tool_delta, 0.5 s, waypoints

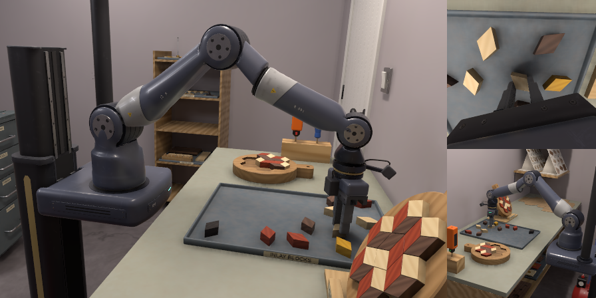R 286 373 730, 0 100 0, 10 0 -99, 28. Base. Camera 404, 1 27 96, 100 -4 0

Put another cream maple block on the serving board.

R494474449500500492473 B500500500
